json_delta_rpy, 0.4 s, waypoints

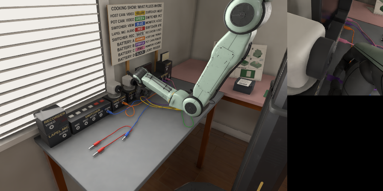R 614 -187 23, 37 3 -93, -18 -98 -11, 0, tips 21 42 129, 25 67 132, 8 54 75, -14 52 66. Base. Camera 24 727 635, 46 -75 -48, -85 -53 1

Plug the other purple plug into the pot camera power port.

{"arm": {"position": {"x": 11.8, "y": -1.8, "z": 1.8}, "rotation": {"roll": -0.1, "pitch": 0.0, "yaw": 0.2}, "thumb": {"thumb_x": 4.8, "thumb_y": 17.3, "thumb_z": -9.1}, "index": {"index_x": 3.6, "index_y": -17.5, "index_z": -11.6}, "middle": {"middle_x": 0.0, "middle_y": -0.1, "middle_z": -0.2}, "ring": {"ring_x": 0.0, "ring_y": 0.8, "ring_z": -0.7}}, "base": {"forward": -0.2, "left": 0.0, "turn_left": -0.1}}
